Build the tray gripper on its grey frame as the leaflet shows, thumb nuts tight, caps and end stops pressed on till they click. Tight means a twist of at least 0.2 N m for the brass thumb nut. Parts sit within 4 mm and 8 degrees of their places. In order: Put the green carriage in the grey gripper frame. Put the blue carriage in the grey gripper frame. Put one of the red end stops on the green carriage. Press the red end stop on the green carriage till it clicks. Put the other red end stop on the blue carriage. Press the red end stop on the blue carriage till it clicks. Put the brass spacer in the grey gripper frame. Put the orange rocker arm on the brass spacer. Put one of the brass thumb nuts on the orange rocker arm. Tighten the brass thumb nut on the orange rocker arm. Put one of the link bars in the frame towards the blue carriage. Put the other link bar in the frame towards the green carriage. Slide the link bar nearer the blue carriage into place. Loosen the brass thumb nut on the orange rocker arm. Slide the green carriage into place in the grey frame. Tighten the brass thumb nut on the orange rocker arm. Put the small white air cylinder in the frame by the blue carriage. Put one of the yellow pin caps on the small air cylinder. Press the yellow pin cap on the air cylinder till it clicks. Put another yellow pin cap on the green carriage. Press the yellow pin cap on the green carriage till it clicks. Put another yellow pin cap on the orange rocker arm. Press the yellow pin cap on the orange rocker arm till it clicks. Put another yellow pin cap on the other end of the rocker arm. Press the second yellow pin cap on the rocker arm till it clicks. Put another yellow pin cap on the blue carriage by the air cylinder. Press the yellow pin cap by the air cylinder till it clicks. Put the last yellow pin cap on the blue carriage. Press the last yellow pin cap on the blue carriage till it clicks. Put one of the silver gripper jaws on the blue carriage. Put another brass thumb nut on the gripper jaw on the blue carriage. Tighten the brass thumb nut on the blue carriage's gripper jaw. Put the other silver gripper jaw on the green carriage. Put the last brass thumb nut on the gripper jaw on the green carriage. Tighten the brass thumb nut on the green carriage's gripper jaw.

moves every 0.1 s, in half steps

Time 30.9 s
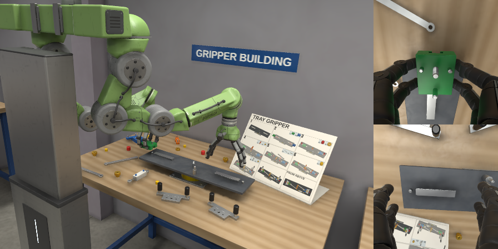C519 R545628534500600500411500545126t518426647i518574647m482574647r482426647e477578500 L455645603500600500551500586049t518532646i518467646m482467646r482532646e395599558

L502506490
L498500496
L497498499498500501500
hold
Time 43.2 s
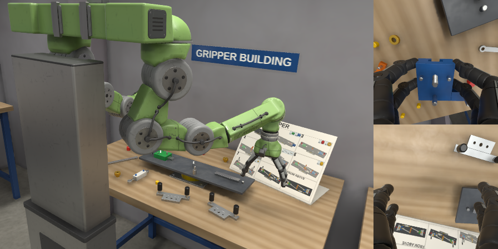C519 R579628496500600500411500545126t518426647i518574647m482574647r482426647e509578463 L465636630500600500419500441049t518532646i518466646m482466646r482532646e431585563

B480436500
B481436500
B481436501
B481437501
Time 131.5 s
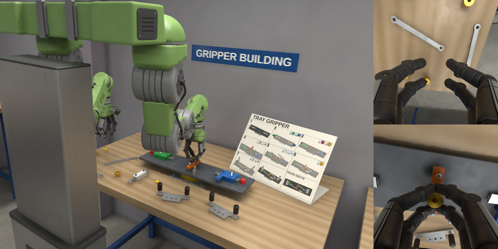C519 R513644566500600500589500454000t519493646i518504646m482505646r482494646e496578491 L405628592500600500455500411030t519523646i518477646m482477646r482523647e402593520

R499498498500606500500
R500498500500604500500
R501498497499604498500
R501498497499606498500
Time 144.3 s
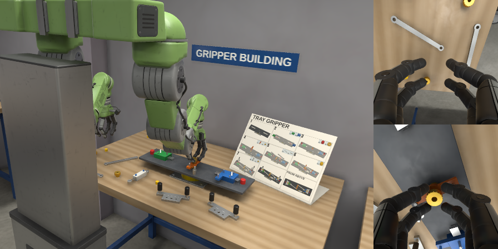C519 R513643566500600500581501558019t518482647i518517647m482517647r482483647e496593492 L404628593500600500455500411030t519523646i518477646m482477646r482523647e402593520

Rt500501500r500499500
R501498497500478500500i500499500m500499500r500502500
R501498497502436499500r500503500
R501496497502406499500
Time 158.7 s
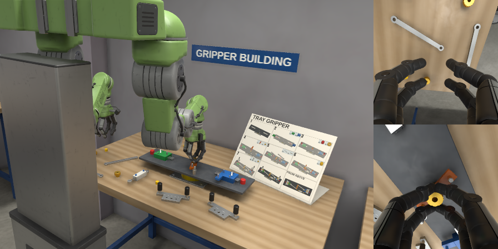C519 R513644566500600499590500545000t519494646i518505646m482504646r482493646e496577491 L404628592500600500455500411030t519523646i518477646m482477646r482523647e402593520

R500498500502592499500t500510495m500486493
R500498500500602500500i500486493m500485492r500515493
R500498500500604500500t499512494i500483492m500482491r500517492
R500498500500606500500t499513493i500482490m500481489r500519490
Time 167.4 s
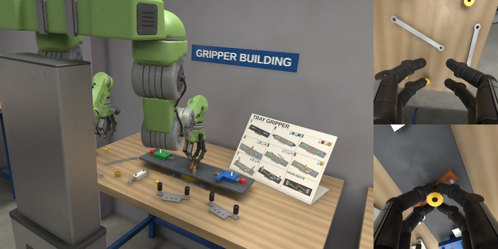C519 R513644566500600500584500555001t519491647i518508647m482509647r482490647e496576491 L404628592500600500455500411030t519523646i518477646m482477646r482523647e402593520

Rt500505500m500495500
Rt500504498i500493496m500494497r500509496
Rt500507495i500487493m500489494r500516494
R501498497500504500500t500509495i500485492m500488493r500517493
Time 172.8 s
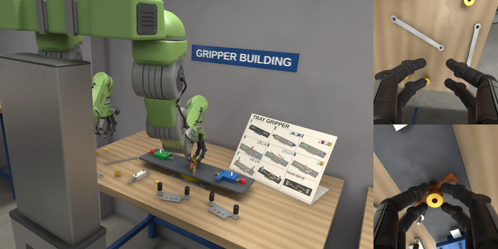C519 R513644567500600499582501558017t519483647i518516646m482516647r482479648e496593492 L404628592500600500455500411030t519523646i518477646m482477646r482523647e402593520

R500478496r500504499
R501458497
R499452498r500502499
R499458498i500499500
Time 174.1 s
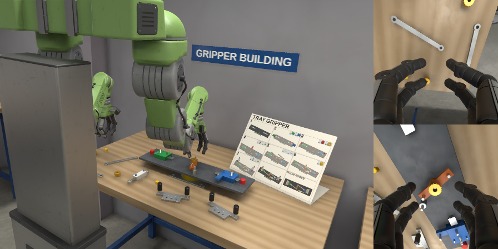C519 R513635566500600500582500558079t519452652i518547652m482547652r482453652e496590493 L404628592500600500455500411030t519523646i518477646m482477646r482523647e402593520

Rt500466495i500536495m500536495r500464495
Ri500519495r500480495
Rt500494497
Rm500502499
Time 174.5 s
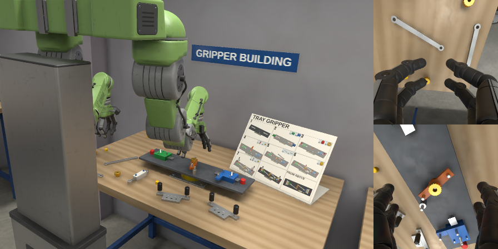C519 R513635566500600500582500558126t519427647i518573647m482574647r482426647e496590493 L404628593500600500455500411030t519523646i518477646m482477646r482523647e402593520

hold
hold
B499505500
B497514500
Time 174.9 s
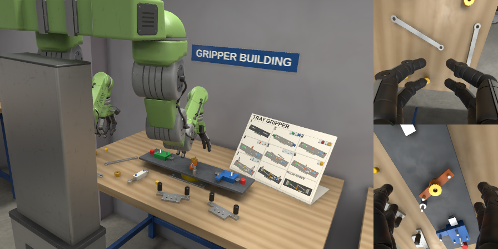C519 R512635567499600500582501558126t519425646i518574647m482574647r482426646e496590494 L404628593500600500455500411030t519523646i518477646m482477646r482523647e401593521

B496524500
B494534500
B492542499
B491549499
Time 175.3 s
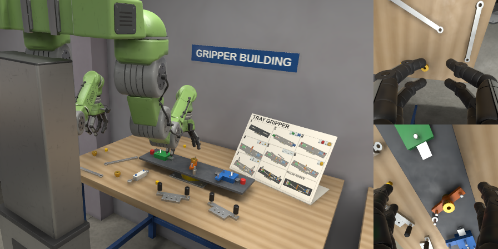C519 R498635572500600500582501558126t519425646i518574647m482574647r482426646e483590499 L389628599500600500454500411030t519523646i518477646m482477646r482523647e388593526

B490553500
B490556500
B490556499
B490553499
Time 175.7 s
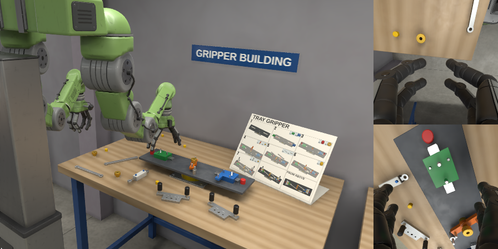C519 R474635582500600500582500558126t519425646i518574647m482574647r482426646e461590507 L366628608500600500454500411030t519523646i518477646m482477646r482523647e366593535

B491549500
B492544500
B494537500
B495528500
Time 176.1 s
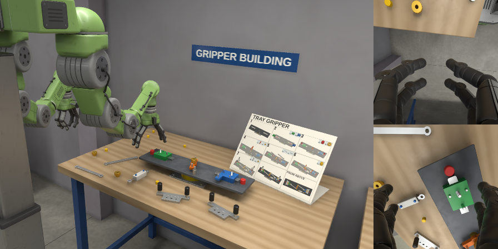C519 R457635589500600499582500558126t519425646i518574647m482574647r482426646e443590515 L349628615500600500454500411030t519523646i518477646m482477646r482523647e348593542

B497517500
hold
hold
hold
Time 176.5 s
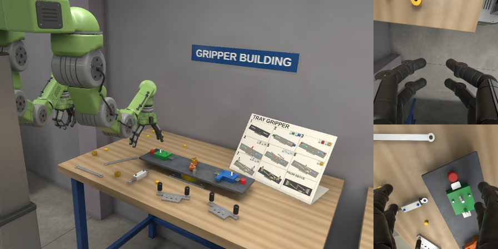C519 R456635589500600500582500558126t519425646i518574647m482574647r482426646e439590516 L347628616500600500454500411030t519523646i518477646m482477646r482523647e344593544

hold
hold
hold
hold
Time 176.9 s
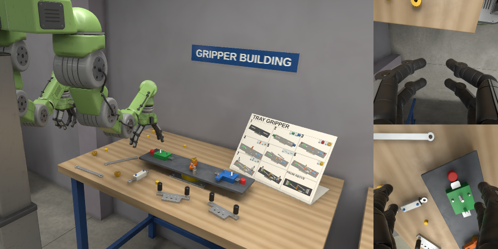C519 R455635589500600500582500558126t519425646i518574647m482574647r482426646e439590516 L347628616500600500454500411030t519523646i518477646m482477646r482523647e344593544

hold
hold
hold
R485498500500486500500t500507501i500494500m500494500r500506500
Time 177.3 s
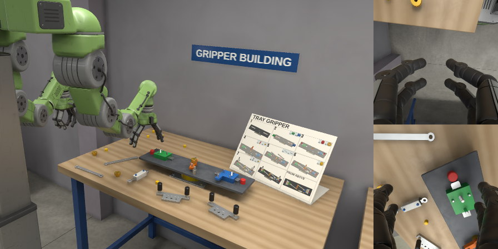C519 R455635589500600500581500558126t519426646i518574647m482574647r482426646e439590516 L347628616500600500454500411030t519523646i518477646m482477646r482523647e344593544

R467498503500472500500t500513501i500489500m500489500r500512500
R458498505500466500500t500513500i500489500m500489500r500512500
R458498505500466500500t500509500i500489500m500489500r500511500
R460498504500466500500t500506500i500489500m500489500r500511500
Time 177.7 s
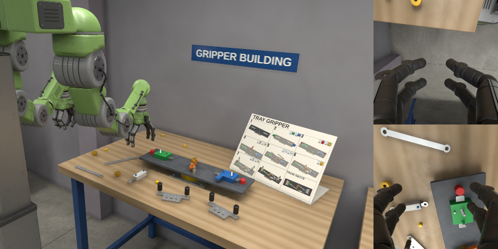C519 R446635591500600499564500577103t519441647i518560647m482560647r482441647e435590517 L347628616500600500454500411030t519523646i518477646m482477646r482523647e344593544

R462500503501466502500t500504500i500489500m500489500r500512500
R462502503501464502500t500505500i500489500m500489500r500511500
R462502503500466500500t500506500i500489499m500489499r500511497
R460502504502466499500t500507500i500489495m500489495r500512493
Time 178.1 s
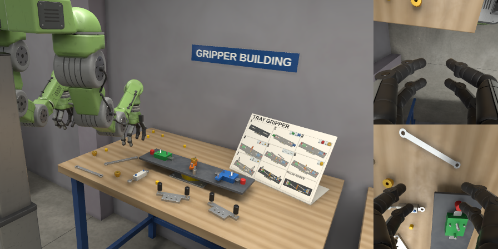C519 R438635592500600499542501591083t519447647i518546646m482546646r482455645e432590518 L347628616500600500454500411030t519523646i518477646m482477646r482523647e344593544

R461504506503466501500t500508499i500489489m500488489r500513487
R462508503501466502500t500509498i500488485m500487485r500512487
R464510502500466500500t500509494i500489488m500489488r500511490
R465512504500466500500t500509492i500489494m500490494r500510496
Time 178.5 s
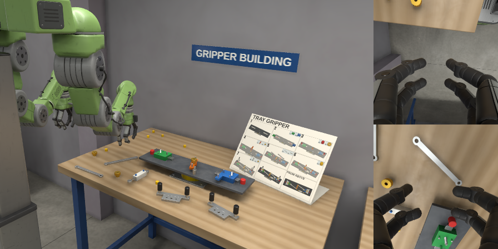C519 R430638594500600500517500599056t519459643i518530631m482530631r482471631e428590518 L347628616500600500454500411030t519523646i518477646m482477646r482523647e344593544

R467514503500466500500t500510488i500490498m500490498r500509499
R468520502501466502500t500511489i500495500m500495500r500505500
R470524502501466502500t500509493i500495500m500495500r500504500
R472526501502466499500t500508497
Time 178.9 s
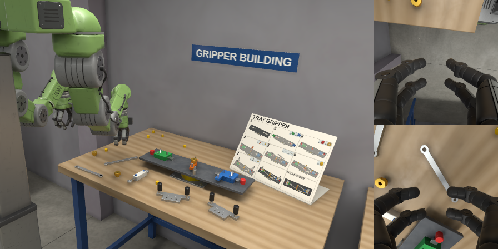C519 R423642595500600499491501600035t519471631i518523631m482523631r482478631e425590519 L347628616500600500454500411030t519523646i518477646m482477646r482523647e344593544

R477528501502466499500t500508499r500501500
R482534499501466502500t500503499i500499499m500499499r500501499
R487534501501466502500t500504498i500495497m500495497r500506497
R493538499500466500500t499500500i500499500m500499500r500501500
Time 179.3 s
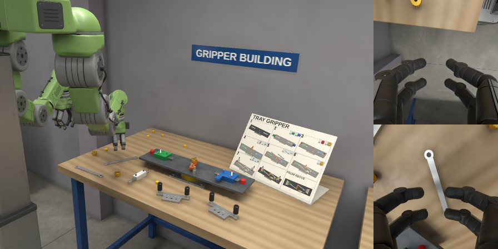C519 R419650596500600499466501594026t519478630i518519629m482519629r482481629e423590519 L347628616500600500454500411030t519523646i518477646m482477646r482523647e344593544

R495536498502466499500t500502500i500496499m500496499r500504499
R497538497503468501500t500501501i500502501m500502501r500497501
R498538496503472501500i500502501m500502501r500497501
R500536496500482500500
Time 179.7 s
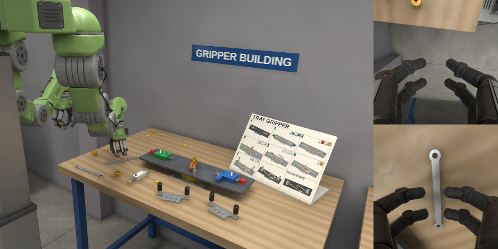C519 R418659596500600500446500584025t519479631i518520630m482520630r482480630e423591519 L347628616500600500454500411030t519523646i518477646m482477646r482523647e344593544

R501530497
R501516497
hold
hold
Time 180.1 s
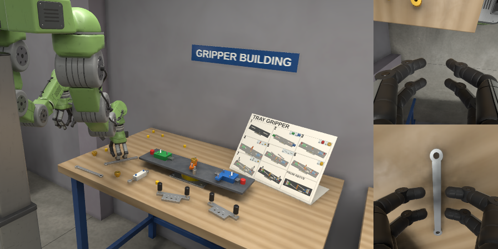C519 R418662596500600499445501583026t519479631i518521631m482521631r482479631e423591519 L347628616500600500454500411030t519523646i518477646m482477646r482523647e344593544

hold
R499518498
R498536501503500501500
R498536501
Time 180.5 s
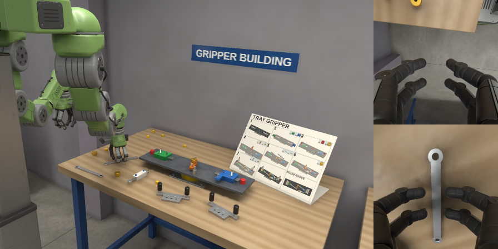C519 R418667596500600500445500583026t519479631i518521631m482521631r482479631e423591520 L347628616500600500454500411030t519523646i518477646m482477646r482523647e344593544

R499522498
R501510497
hold
R500502496i500501500
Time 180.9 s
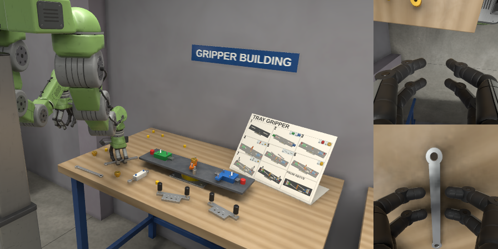C519 R418669597500600501445499583026t519479630i518521630m482521630r482479630e423591520 L347628616500600500454500411030t519523646i518477646m482477646r482523647e344593544

Rm500501500
Rt500503500i500498500m500498500r500502500
Rt500505500i500496500m500495500r500504500
hold
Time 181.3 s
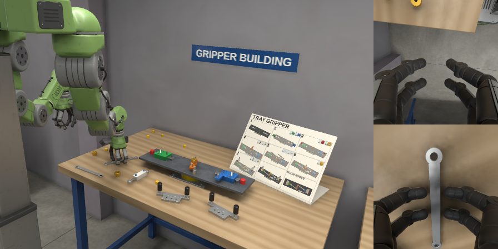C519 R418669597500600501445499583020t519482630i518519630m482518630r482481630e423591520 L347628616500600500454500411030t519523646i518477646m482477646r482523647e344593544

Rt500503501i500496501m500496501r500504501
Rt500502501i500496501m500496501r500504501
Rt500502500i500495500m500495500r500504500
Rt500503500i500495500m500495500r500505500
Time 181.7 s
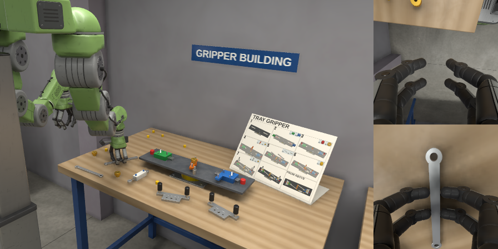C519 R418669597500600501445499583013t519485630i518514631m482513631r482485630e423591520 L347628616500600500454500411030t519523646i518477646m482477646r482523647e344593544

Rt500503500i500495500m500495500r500505500
Rt500499500i500499500m500499500r500501500
Rt500501498i500496497m500496497r500504497
Rt500502498i500495497m500495497r500505497
R500494496
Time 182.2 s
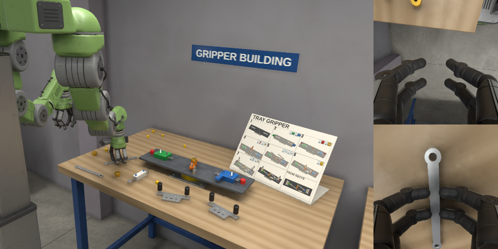C519 R418669597500600501445499583011t519485630i518512630m482512630r482486630e423591520 L347628616500600500454500411030t519523646i518477646m482477646r482523647e344593544

R500482496i500497498
R501462497
R503446497500502500500
R508424494500514500500i500497499
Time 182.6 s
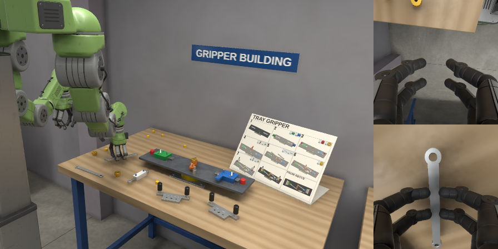C519 R418662596500600501445499584011t519486630i518512630m482512630r482486630e423592519 L347628616500600500454500411030t519523646i518477646m482477646r482523647e344593544

R520410491498524501500
R543410484498530501500
R564422477497534499500
R583442469497534499500
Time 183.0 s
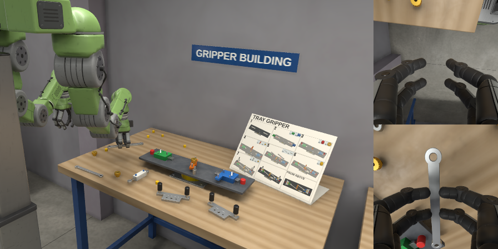C519 R426644594500600501464499593011t519486630i518512630m482512630r482486630e426592516 L347628616500600500454500411030t519523646i518477646m482477646r482523647e344593544

R594462467498534501500
R600480464498534501500
R604492463499534498500
R604496463499534498500
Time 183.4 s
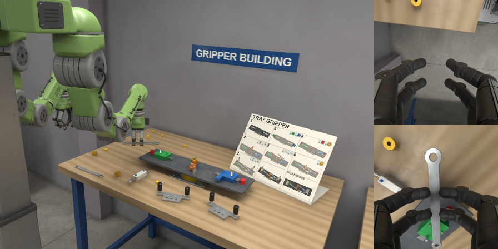C519 R447639587499600501488499599011t519486630i518512630m482512630r482486630e435593512 L347628616500600500454500411030t519523646i518477646m482477646r482523647e344593544

R602498464497534499500
R604498463497534499500
R604500463499532498500
R602500464500532500500
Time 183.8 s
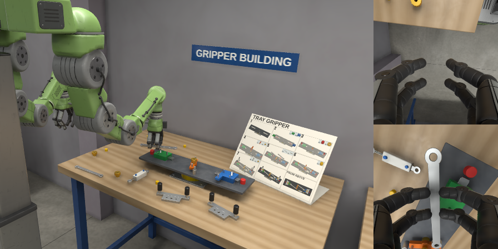C519 R469639579500600500513500599011t519486630i518512630m482512630r482486630e443594508 L347628616500600500454500411030t519523646i518477646m482477646r482523647e344593544

R602498464500534500500
R601498462499534498500
R601500462499532498500
R602498464499532498500
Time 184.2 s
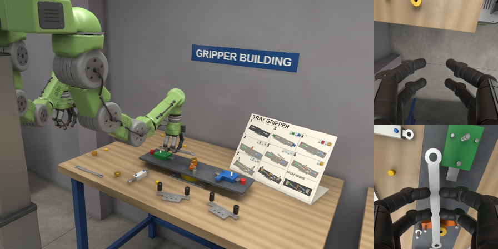C519 R491639571499600500537500593011t519486630i518512630m482512630r482486630e453593507 L347628616500600500454500411030t519523646i518477646m482477646r482523647e344593544

R600498464499534498500
R600500464502534499500
R600504464502532499500
R594508465499530498500
